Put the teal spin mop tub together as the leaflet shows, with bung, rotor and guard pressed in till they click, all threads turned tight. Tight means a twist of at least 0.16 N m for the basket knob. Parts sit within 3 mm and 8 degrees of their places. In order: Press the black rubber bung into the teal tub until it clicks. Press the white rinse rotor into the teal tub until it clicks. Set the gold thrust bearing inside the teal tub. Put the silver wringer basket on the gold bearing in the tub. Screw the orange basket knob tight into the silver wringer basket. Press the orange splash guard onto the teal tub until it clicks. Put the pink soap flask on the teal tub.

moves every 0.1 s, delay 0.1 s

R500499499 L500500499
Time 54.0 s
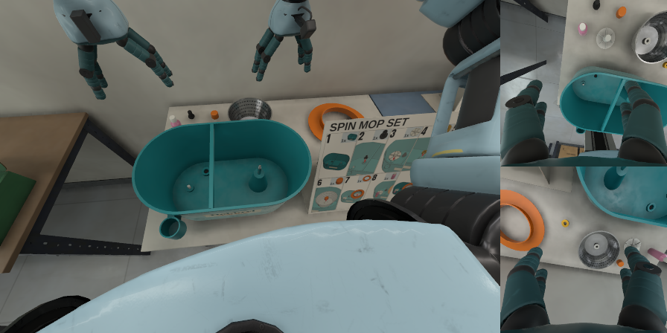C563 R522565358500600500405500470112t519434631i519566631m481566631r481434631e584523313 L442555329500600500595500530112t519566631i519434631m481434631r481566631e406513262

R500497499 L500497498
R500490499e498491501 L500490498e501492501
R500481498e498482501 L500480498e501483501
R500472498e498475501 L500472499e502475502
R500468498e498472501 L500468499e502473502
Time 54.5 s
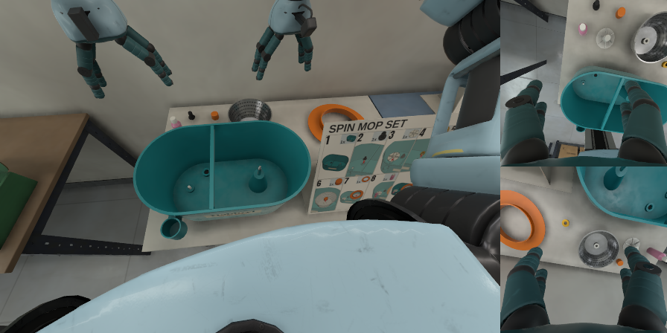C563 R522564358500600500405500470112t519434631i519566631m481566631r481434631e583523313 L442555329500600500595500530112t519566631i519434631m481434631r481566631e406513262

R500468499e498472501 L500469499e502472502
R500472499e498473501 L500473499e501473501
R500480499e499476501 L500480499e499476501
R500489499
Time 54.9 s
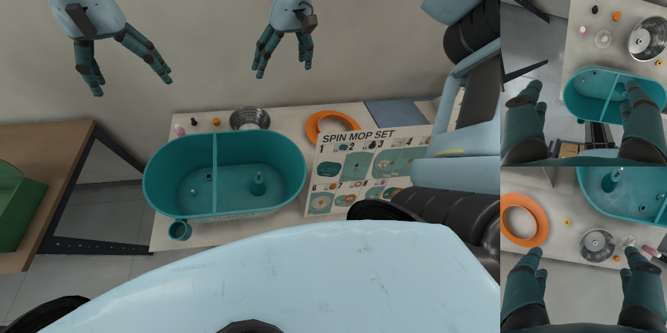C562 R522563358500600500405500470112t519434631i519566631m481566631r481434631e583523313 L442554329500600500595500530112t519566631i519434631m481434631r481566631e406512263

hold
hold
hold
B500500501
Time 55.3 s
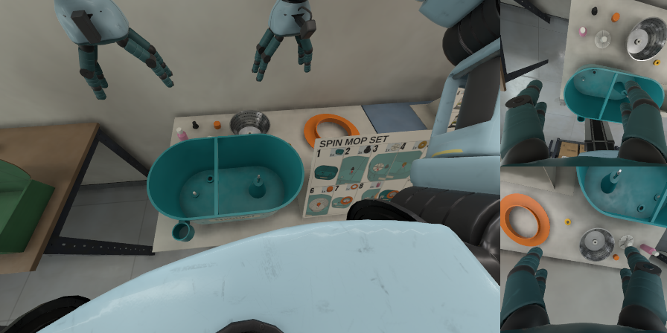C563 R522565358500600500405500470112t519434631i519566631m481566631r481434631e584523313 L442556329500600500595500530112t519566631i519434631m481434631r481566631e406513263

B501499507
B502497519
B504494532
B506492543
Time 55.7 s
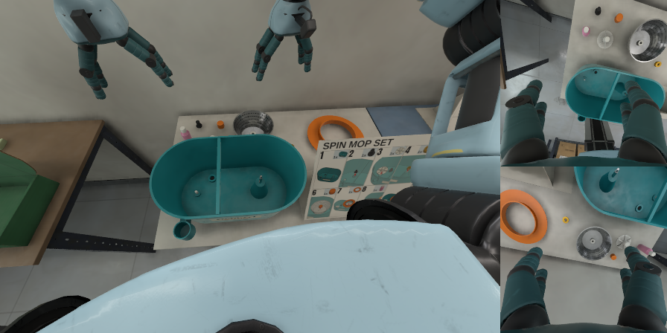C562 R522565358500600500405500470112t519434631i519566631m481566631r481434631e584523312 L442555329500600500595500530112t519566631i519434631m481434631r481566631e406513264

B507491553
B508490562
B509489569
B510488573
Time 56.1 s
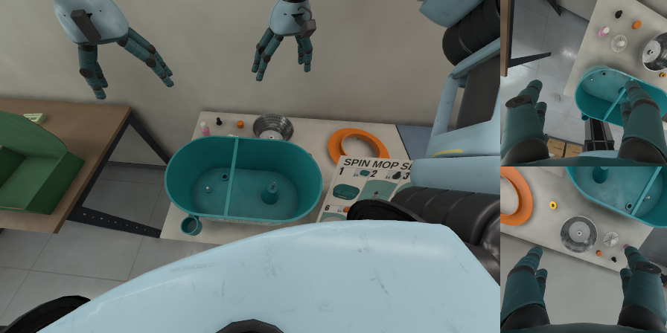C563 R522565358500600500405500470112t519434631i519566631m481566631r481434631e585523311 L442555329500600500595500530112t519566631i519434631m481434631r481566631e406513265

B510488575
B510488574
R500499498 L500499498 B509488572
B509489568
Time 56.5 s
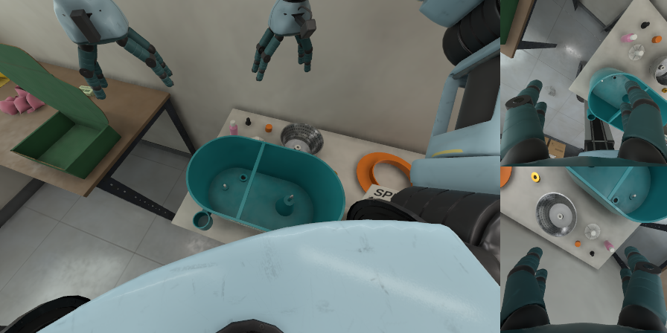C563 R522565358500600500405500470112t519434631i519566631m481566631r481434631e585523310 L443555329500600500595500530112t519566631i519434631m481434631r481566631e406513264

B508490561
B507491552
B505493542
B504495531
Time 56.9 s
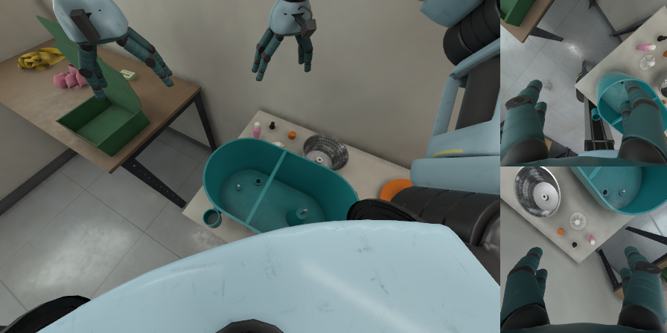C563 R522565358500600500405500470112t519434631i519566631m481566631r481434631e585523311 L443555329500600500595500530112t519566631i519434631m481434631r481566631e406513263

B502497518
hold
hold
R501502499500494500500t500502500i500498500m500498500r500502500 Lt500498500i500502500m500502500r500497500 B500500500
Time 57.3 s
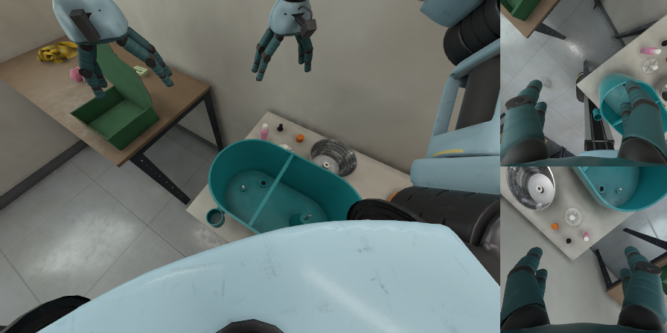C563 R522565358500600500405500470112t519434631i519566631m481566631r481434631e584523313 L443555329500600500595500530112t519566631i519434631m481434631r481566631e406513262

R501506501500487500500t500512500i500488500m500488500r500512500 Lt500488500i500512500m500512500r500488500
R502513504500475500500 Lt500488500r500488500
R503518506500465500500t500511500i500489500m500489500r500511500 Lt500489500i500511500m500511500r500489500
R504522507500457500500t500511499i500490499m500490499r500510499 Lt500489500i500511500m500511500r500489500
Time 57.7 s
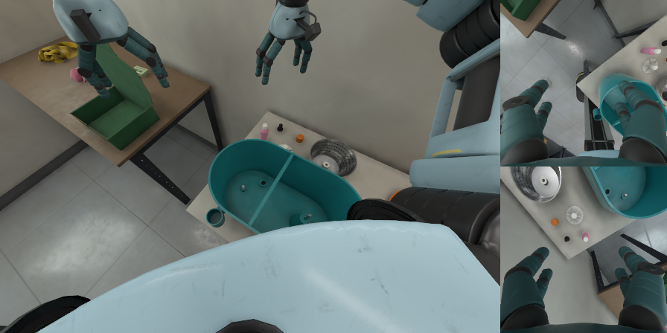C563 R523568359500600500412500452095t519445631i519556632m481556632r481444632e584524314 L443555329500600500595500530095t519555631i519444631m481444631r481556631e406513262

R504523508501454500500t500511500i500489500m500489500r500511500 Lt500489500i500511500m500511500r500489500
R504523508501452500500t500511500i500489500m500489500r500511500 Lt500489500i500511500m500511500r500489500
R504524508501451500500t500512500i500488500m500488500r500512500 Lt500489500i500511500m500511500r500489500
R504524508500451500500t500512500i500489500m500489500r500511500 Lt500489500i500511500m500511500r500489500
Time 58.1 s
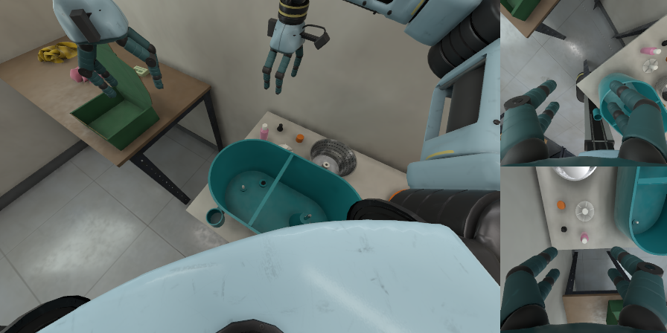C563 R524576362500600500451500413071t519457631i519544631m481544631r481456631e584529315 L443555329500600500595500530071t519543631i519455631m481455631r481544631e406513262

R505524508500451500500t500512500i500489500m500489500r500511500e499510503 Lt500489500i500511500m500511500r500489500
R505524508501452500500t500511500i500488500m500488500r500512500 Lt500488500i500511500m500511500r500489500
R504524508501452500500t500505500i500489500m500489500r500511500 Lt500488500i500512500m500512500r500488500
R504524507501451500500t500504500i500495500m500495500r500505500 Lt500494500i500512500m500512500r500488500
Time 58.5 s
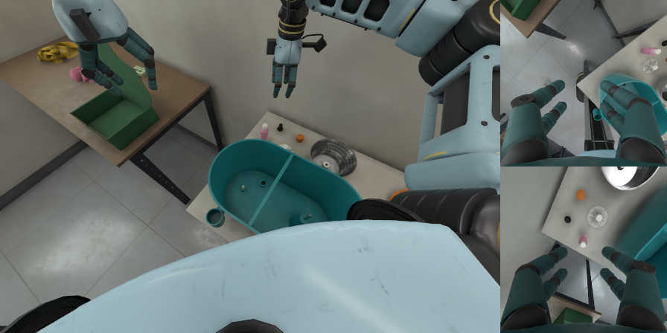C563 R526584365500600500507500400044t519471631i519532631m481532631r481468631e585533316 L443555329500600500595500530046t519529632i519467632m481467632r481532632e406513262

R504524507501451500500t500504499i500495499m500495499r500505499 Lt500495500i500506500m500506500r500494500
R505524508501451500500t500512497i500485496m500485496r500515496 Lt500498499i500503499m500503499r500498499
R504523508501451500500t500501500i500498500m500498500r500502500 Lt500492498i500509497m500509497r500491497
R504524508500451500500 Lt500499500i500503500m500503500r500498500
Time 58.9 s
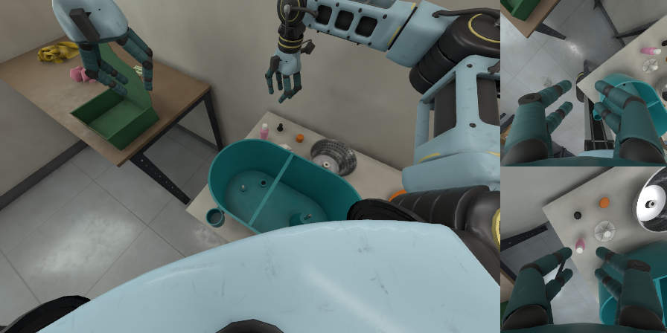C563 R527593369500600500561500421026t519479630i519522630m481522630r481478630e585537317 L443555329500600500595500530031t519523631i519476631m481476631r481524631e406513262

R504524508500451500500
R504524508501451500500e497509502 Li500498501m500498501
R505524508501451500500t500499500e495507503
R505524508501452500500t500499500i500501500m500501500r500499500e495509503
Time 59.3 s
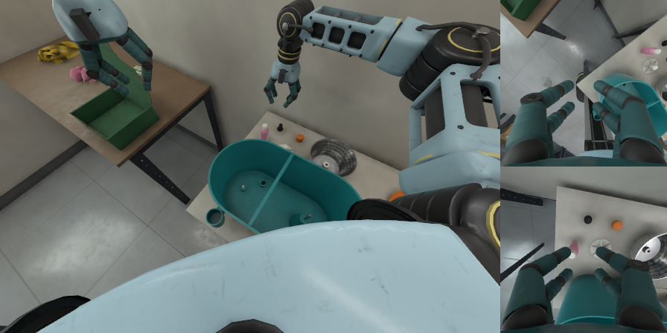C563 R529602372500600500595500469034t519475631i519525631m481525631r481475631e584541318 L443555329500600500595500530027t519522631i519478631m481478631r481522631e406513262

R504524508500452500500
R505526509500454500500
R506531511500459501500
R507541514501472501500
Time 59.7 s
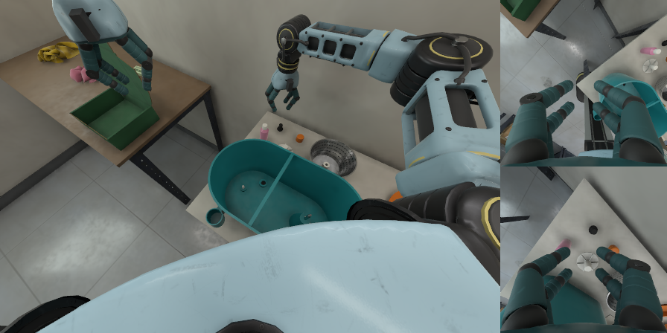C563 R530611375500600499597500525035t519474631i519526631m481526631r481474631e582545319 L443555329500600500595500530028t519522631i519478631m481478631r481522631e406513262

R509551518
R510553519
R509549517
R507537513
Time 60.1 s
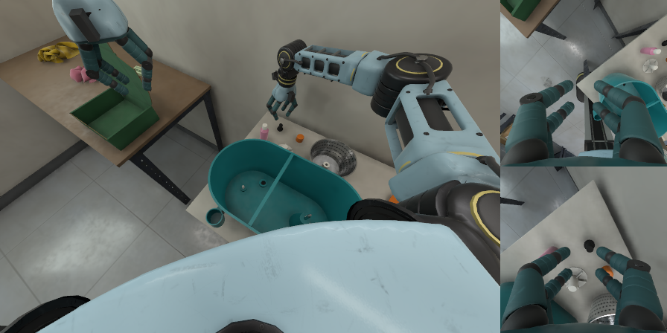C563 R533628382500600499591501542036t519474631i519526631m481526631r481474631e577553321 L443555329500600500595500530028t519522631i519478631m481478631r481522631e406513262

R504525508
R502512503
R501505500
hold
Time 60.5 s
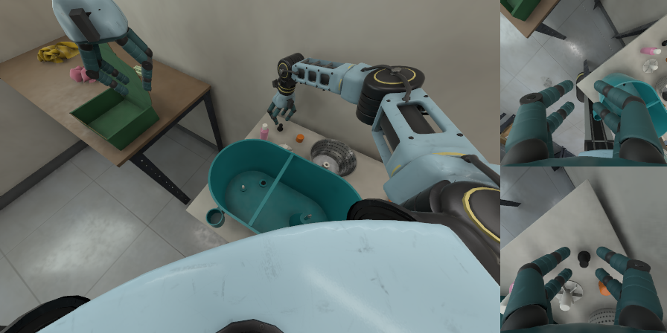C563 R535637385500600500591501542036t519474631i519526631m481526631r481474631e572559321 L443555329500600500595500530028t519522631i519478631m481478631r481522631e406513262

hold
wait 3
R499497498 L500499497
hold
hold
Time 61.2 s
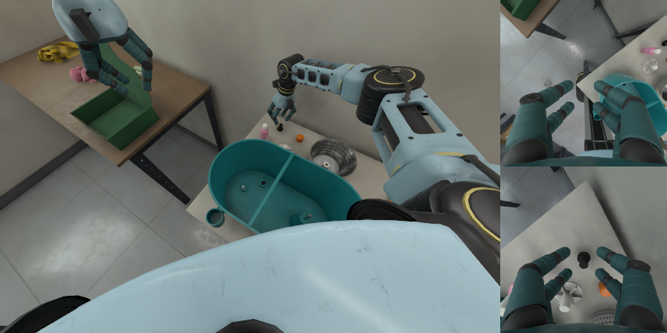C563 R535637385499600500591500542036t519474631i519526631m481526631r481474631e572559321 L443555328500600500595500530028t519522631i519478631m481478631r481522631e406513262

hold
hold
R500506499500500499500
R500513500
R500521499
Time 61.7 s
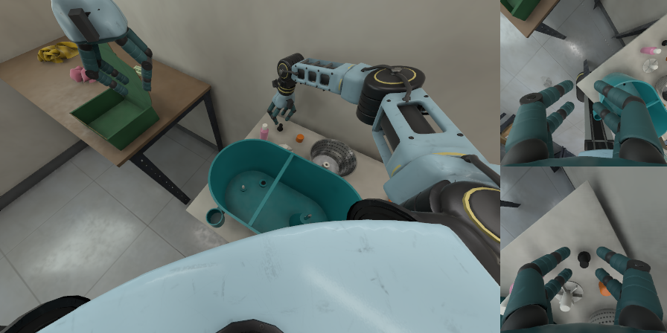C563 R535637385500600500591500542036t519474631i519526631m481526631r481474631e572559321 L443555328500600500595500530028t519522631i519478631m481478631r481522631e406513262

R500524499
R500520499
R500514498
R500507498
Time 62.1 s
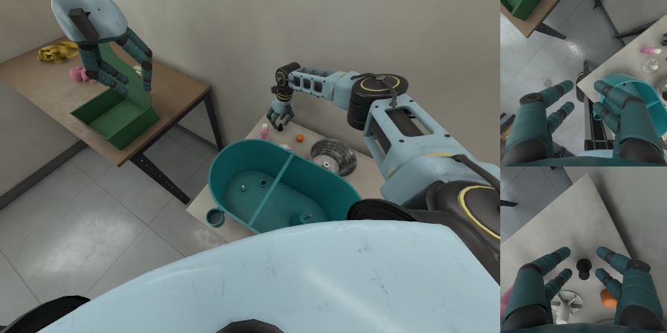C563 R535645385500600500591500542036t519474631i519526631m481526631r481474631e568563321 L443555328500600500595500530028t519522631i519478631m481478631r481522631e406513262

hold
hold
hold
Rm500492500r500508500
Rm500487500r500513500
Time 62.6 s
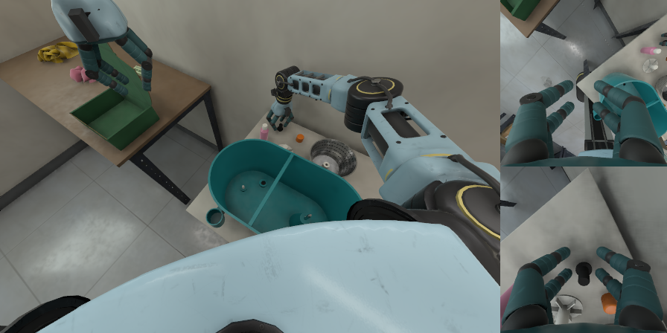C563 R535647385500600500591500542036t519474631i519526631m481526631r481474631e567564321 L443555328500600500595500530028t519522631i519478631m481478631r481522631e406513262

Rm500487499r500513499
Rm500486498r500514498
Rm500488498r500512498
Rm500485497r500515497
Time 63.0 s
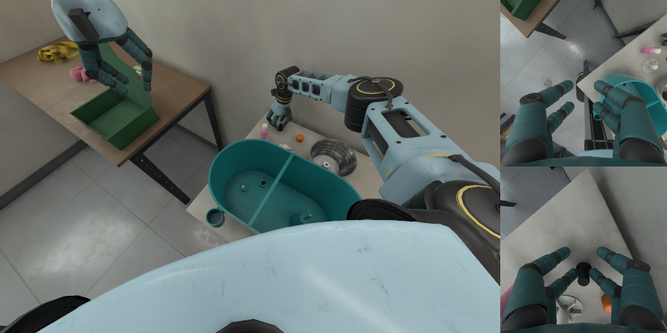C563 R535647385500600500591500542036t519474631i519526631m481515631r481485631e567564321 L443555328500600500595500530028t519522631i519478631m481478631r481522631e406513262

Rm500485496r500515496
hold
hold
R500493498500497500500
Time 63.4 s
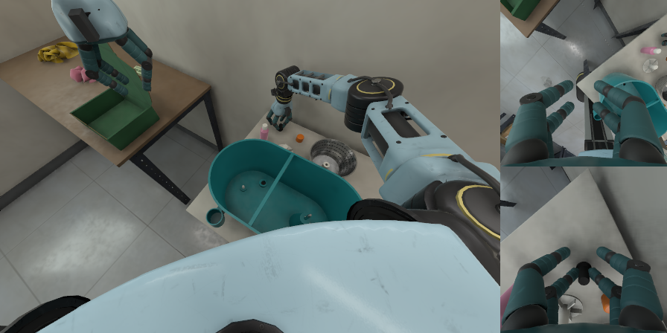C563 R535646385500600500591500542036t519474631i519526631m481514633r481486633e567564321 L443555328500600500595500530028t519522631i519478631m481478631r481522631e406513262

R500484498500494500500
R500469497500488500500
R499456496500483500500
R498446493500480500500
